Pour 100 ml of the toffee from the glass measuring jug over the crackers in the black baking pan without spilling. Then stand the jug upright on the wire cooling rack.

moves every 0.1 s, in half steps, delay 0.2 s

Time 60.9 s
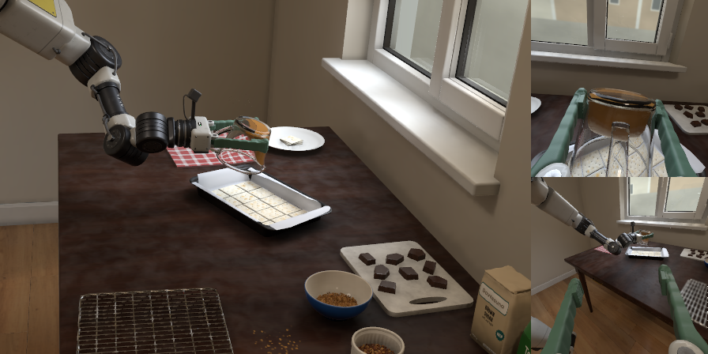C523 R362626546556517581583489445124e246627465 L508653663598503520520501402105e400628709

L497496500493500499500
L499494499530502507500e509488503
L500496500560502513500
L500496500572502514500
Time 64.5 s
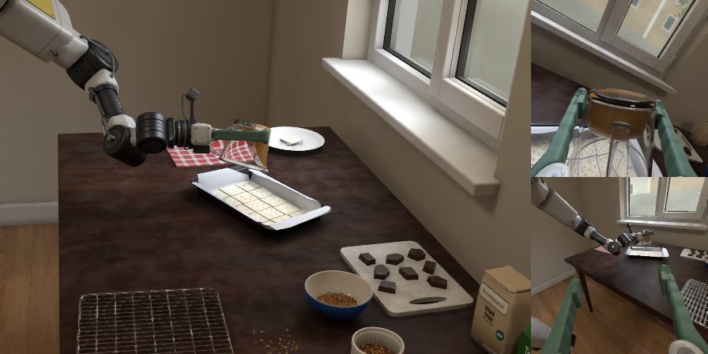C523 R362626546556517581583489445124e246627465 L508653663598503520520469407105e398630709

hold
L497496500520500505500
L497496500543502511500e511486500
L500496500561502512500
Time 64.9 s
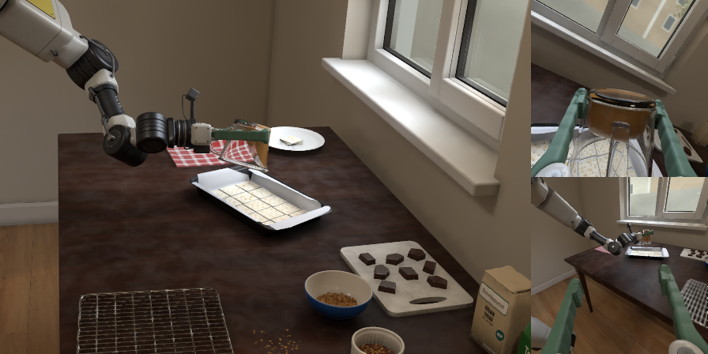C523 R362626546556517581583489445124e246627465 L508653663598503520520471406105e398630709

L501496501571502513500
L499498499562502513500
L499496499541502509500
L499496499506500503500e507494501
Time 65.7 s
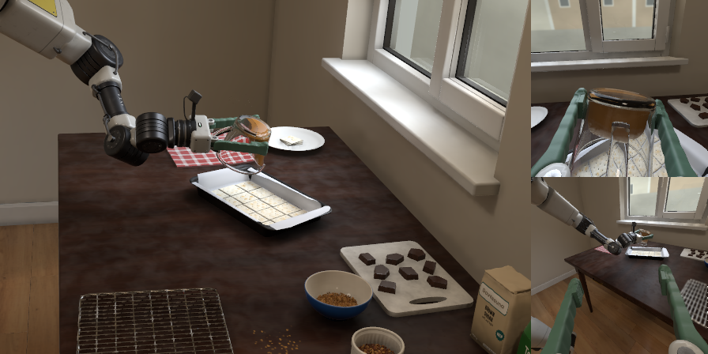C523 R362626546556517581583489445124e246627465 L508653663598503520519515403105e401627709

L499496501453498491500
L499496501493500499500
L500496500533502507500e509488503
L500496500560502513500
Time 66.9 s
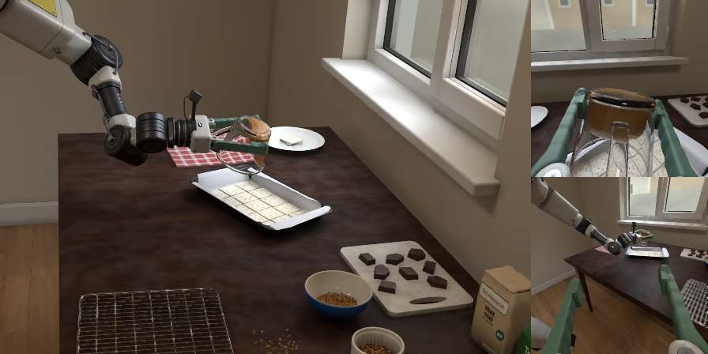C523 R362626546556517581583489445124e246627465 L508653663598503520519515403105e401627709

L499496501453498491500
L499498501493500499500
L499496499533502507500
L500494500560502513500e514482503
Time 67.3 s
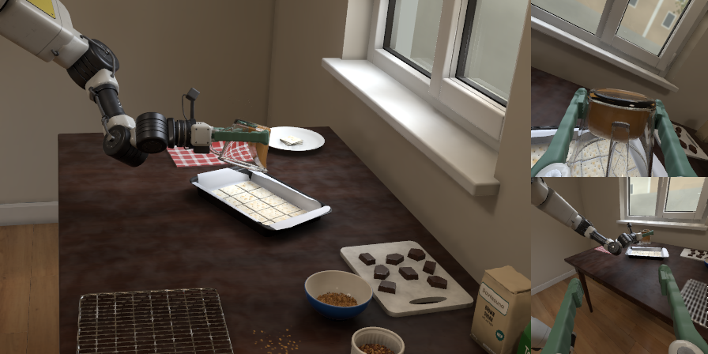C523 R362626546556517581583489445124e246627465 L508653663598503520520474406105e399630709

L500496500571502516500
L500496500562502513500
L499498499541502509500
L497496500506500503500
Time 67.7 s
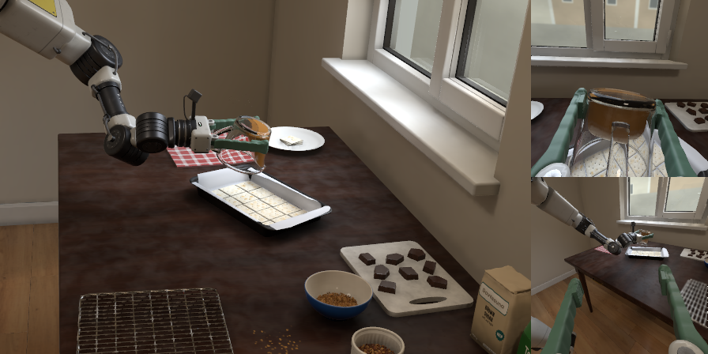C523 R362626546556517581583489445124e246627465 L508653663598503520519519404105e401627709

L497496500472498495500
L499496499445498488500e494506497
L500496500430498486500
L500498500435498487500
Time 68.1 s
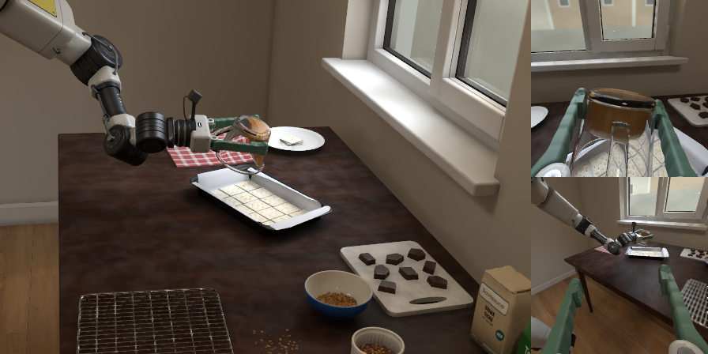C523 R362626546556517581583489445124e246627465 L508653663598503520519515403105e401628709

L497498500453498491500
L497496500493500499500
L499496499531502508500
L500494500558502512500e514484503
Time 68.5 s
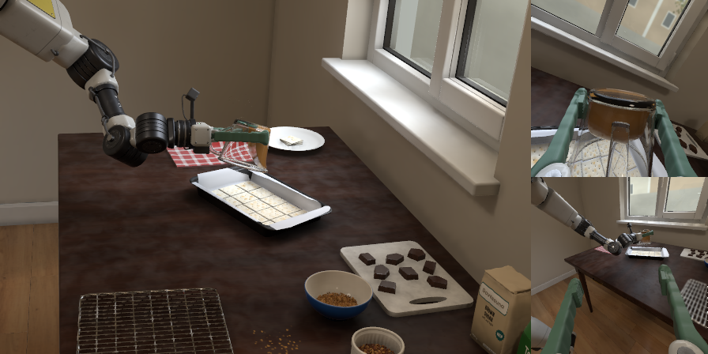C523 R362626546556517581583489445124e246627465 L508653663598503520520474406105e399630709

L500496500571502516500
L500498500562502513500
L500496500541502509500
L500496500507500501500
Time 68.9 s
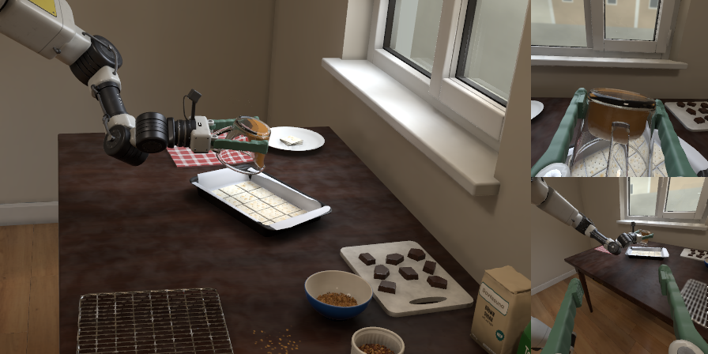C523 R362626546556517581583489445124e246627465 L508653663598503520519519404105e401628709

L499496499472498495500
L499498499443498490500e494506500
L497496500430498486500
L497496500435498487500
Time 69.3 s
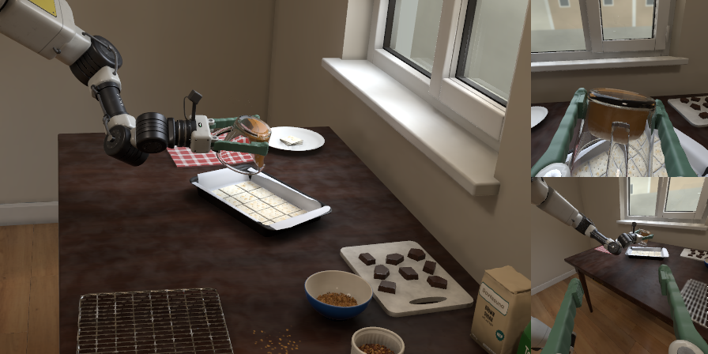C523 R362626546556517581583489445124e246627465 L508653663598503520519515403105e401628709

L497498500449498490500
L500496500473500493500
L500496500
hold
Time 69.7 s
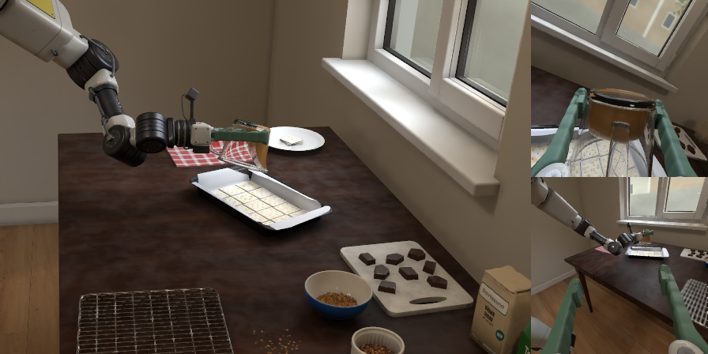C523 R362626546556517581583489445124e246627465 L508653663598503520520470407105e398630709

hold
L499498499499500501500
L499496499
hold
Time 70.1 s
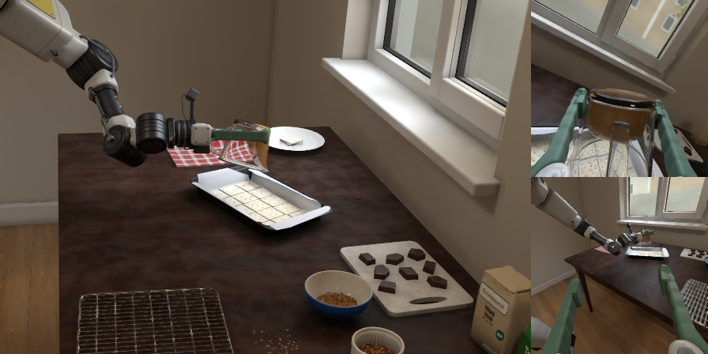C523 R362626546556517581583489445124e246627465 L508653663598503520519469407105e398630709

hold
hold
hold
hold
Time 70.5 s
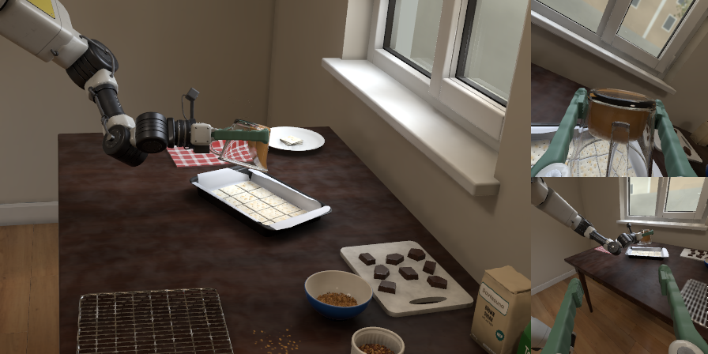C523 R362626546556517581583489445124e246627465 L508653663598503520520469407105e398630709

hold
hold
hold
L500496500520500505500e508492500
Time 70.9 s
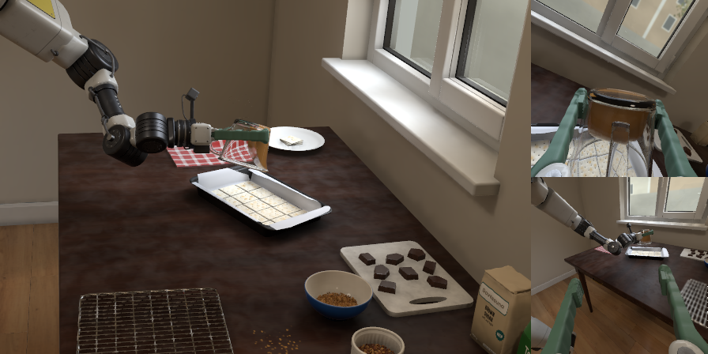C523 R362626546556517581583489445124e246627465 L508653663598503520520469407105e398630709

L500496500543502511500
L500494500561502512500
L497498500571502516500
L499498499562502513500e513486498
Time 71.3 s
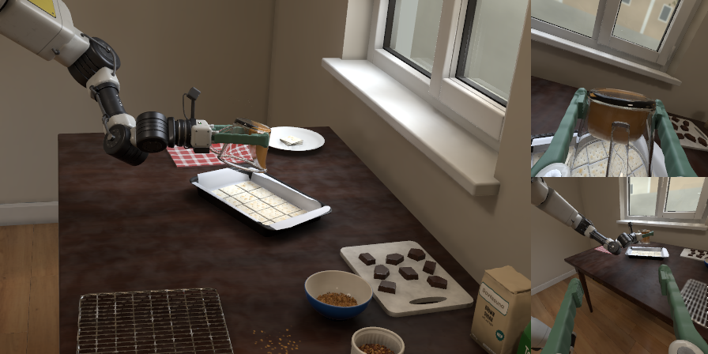C523 R362626546556517581583489445124e246627465 L508653663598503520520491402105e399629710

L500494500541502509500
L500496500506500503500
L499496499472498495500
L499496499445498488500
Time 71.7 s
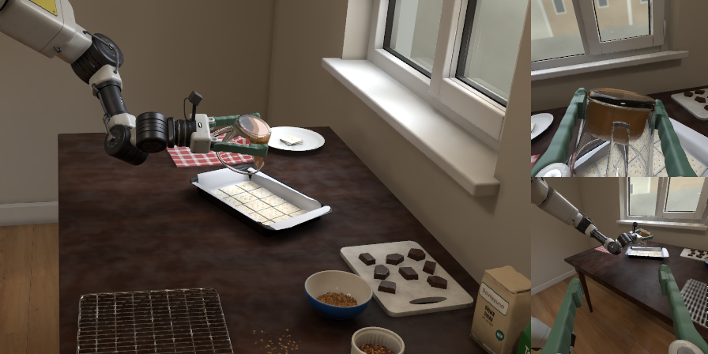C523 R362626546556517581583489445124e246627465 L508653663598503520518530406105e401626710

L499496501430498486500e492510500
L497498500435498487500
L499498499453498491500
L499498499493500499500
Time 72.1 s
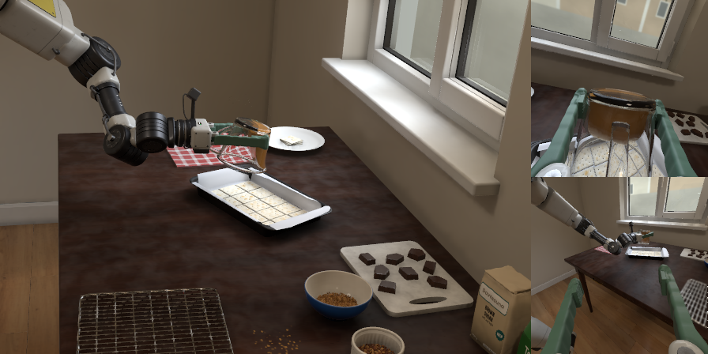C523 R362626546556517581583489445124e246627465 L508653663598503520520487403105e400629709

L500496500533502507500
L499494501560502513500e514484503
L499496501571502516500
L500496500562502513500
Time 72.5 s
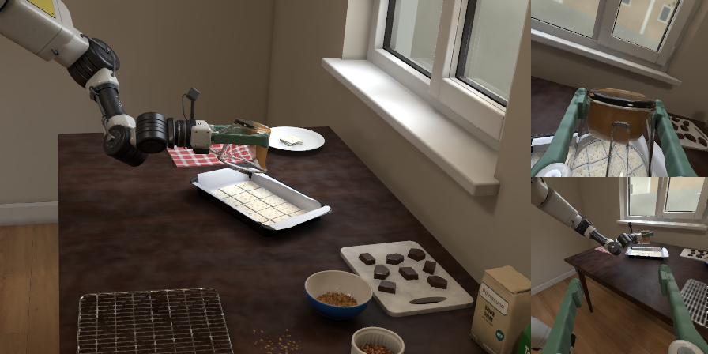C523 R362626546556517581583489445124e246627465 L508653663598503520520491402105e399629709

L499496499541502509500
L499496499506500503500
L500496500472498495500
L500498500445498488500e494508497
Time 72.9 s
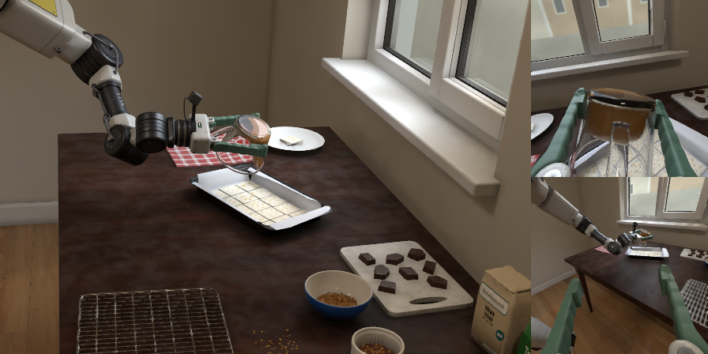C523 R362626546556517581583489445124e246627465 L508653663598503520518531406105e401627710

L497498500429498484500
L497498500435498487500
L499496499453498491500
L500494500493500499500
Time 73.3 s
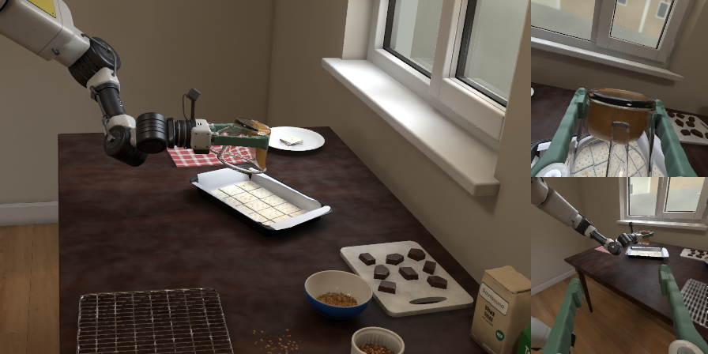C523 R362626546556517581583489445124e246627465 L508653663598503520520487403105e400629709

L500496500533502507500e510488504
L500496500560502513500
L499496501571502516500
L497496500562502513500
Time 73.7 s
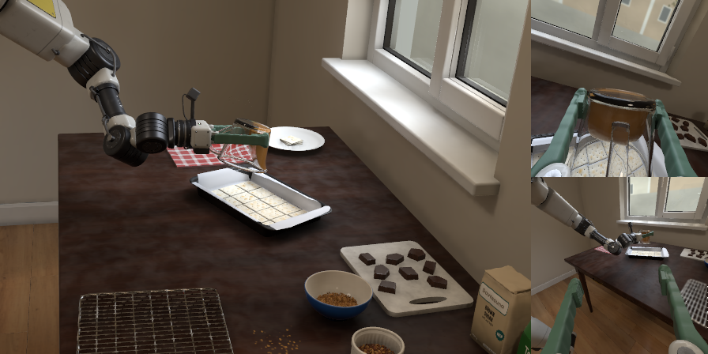C523 R362626546556517581583489445124e246627465 L508653663598503520520485403105e399629709

L499496499541502509500
L499498499506500503500
L500496500472498495500e500500500
L499498499445498488500
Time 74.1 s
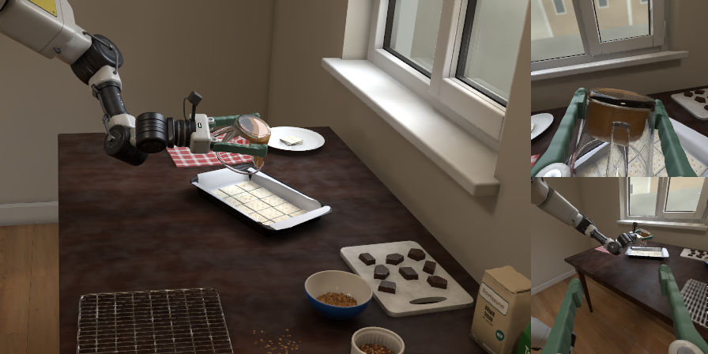C523 R362626546556517581583489445124e246627465 L508653663598503520518530406105e401627710

L500496500430498486500
L497498500435498487500
L497496500453498491500e494504500
L499496499493500499500
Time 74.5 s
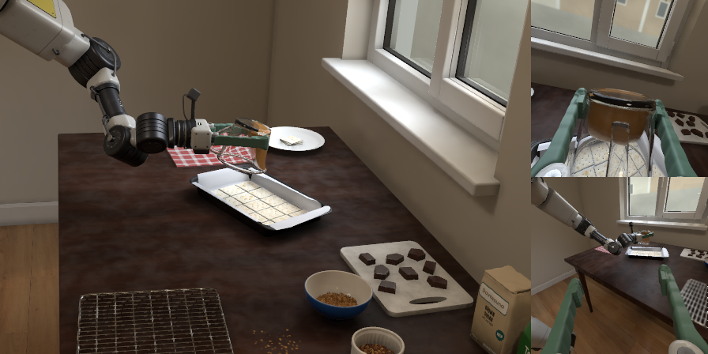C523 R362626546556517581583489445124e246627465 L508653663598503520520487403105e400629709

L500494500531502508500
L499498501560502513500
L500496500572502514500
L500496500562502513500e514486500
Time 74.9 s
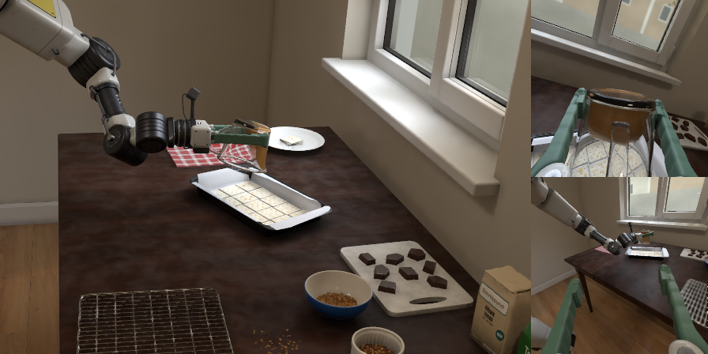C523 R362626546556517581583489445124e246627465 L508653663598503520520491402105e399629709

L500496500541502509500
L499498499506500503500
L500496500472498495500
L499496499443498490500
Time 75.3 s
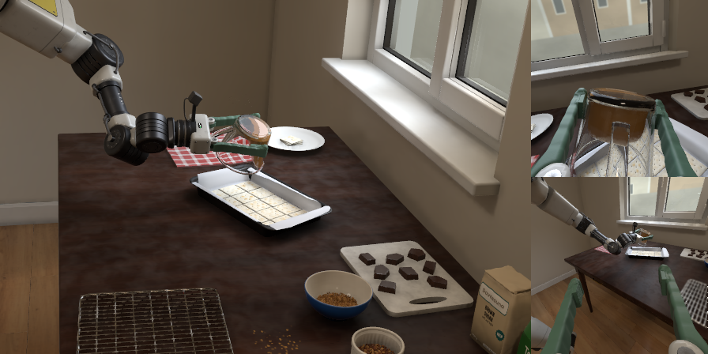C523 R362626546556517581583489445124e246627465 L508653663598503519518531407105e402627710

L497498500429498484500e490510502
L497498500435498487500
L500496500450498491500
L500496500472500495500
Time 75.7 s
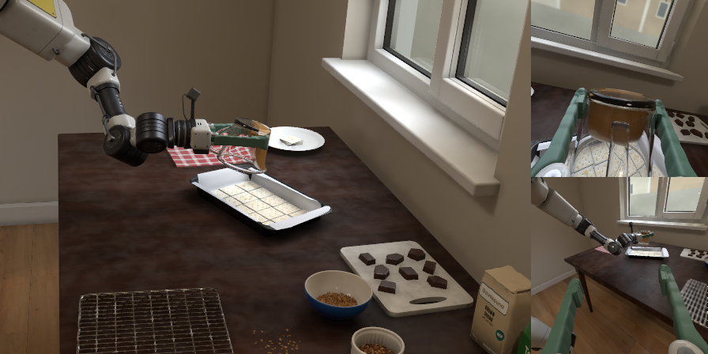C523 R362626546556517581583489445124e246627465 L508653663598503520520487403105e400629709

hold
L499494501
hold
hold
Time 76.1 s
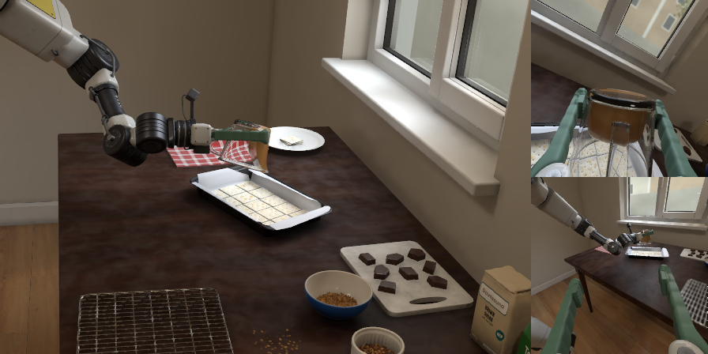C523 R362626546556517581583489445124e246627465 L508653663598503519519469407105e399630710

hold
L497496497
hold
hold
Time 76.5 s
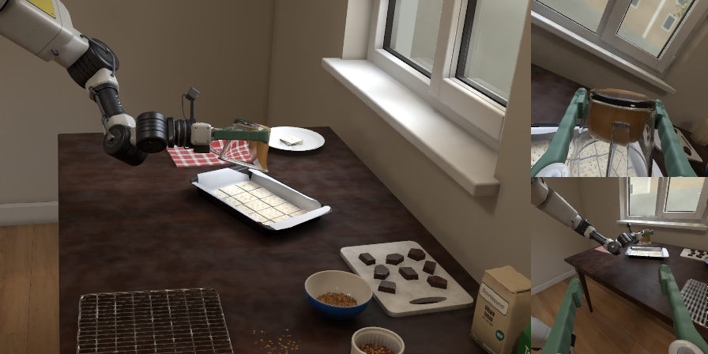C523 R362626546556517581583489445124e246627465 L508653663598503519519469407105e399630710

hold
hold
hold
hold
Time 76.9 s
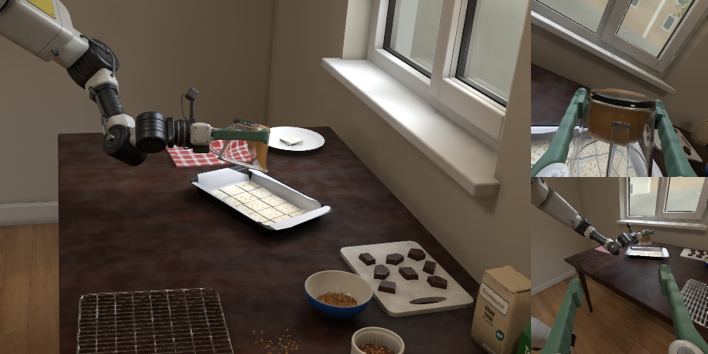C523 R362626546556517581583489445124e246627465 L508653663598503519519469407105e399630710

hold
L499496499520500505500
L499496499541500509500
L500494500561502512500e513484498
